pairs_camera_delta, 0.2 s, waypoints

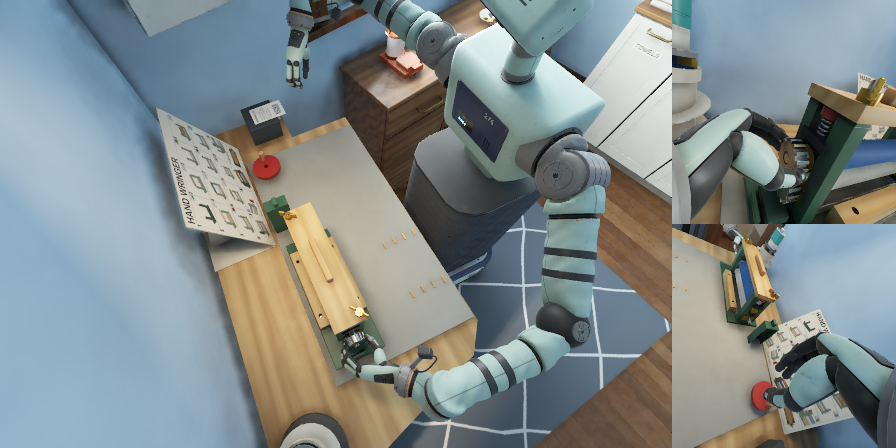R -90 -380 828, 5 45 89, -42 82 -39, 23, tips 13 22 104, 17 58 105, 3 57 105. L 47 267 713, -38 -50 77, 91 -36 22, 34, tips 11 -17 104, 17 -63 105, 3 -64 105. Base. Camera 875, -6 -45 -89

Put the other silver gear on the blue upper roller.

R: position x=+0 y=+0 z=+0 rotation rx=-0.1 ry=+0.0 rz=+0.0 grip=+1 thumb thumb_x=+0 thumb_y=+0 thumb_z=+0 index index_x=+0 index_y=+0 index_z=+0 middle middle_x=+0 middle_y=+0 middle_z=+0 | L: position x=-2 y=-5 z=+2 rotation rx=+0.0 ry=+0.1 rz=+0.0 grip=-15 thumb thumb_x=+4 thumb_y=-19 thumb_z=-4 index index_x=+0 index_y=+11 index_z=-2 middle middle_x=+1 middle_y=+6 middle_z=-1 | base forward=+0 left=+0 turn_left=+0.0
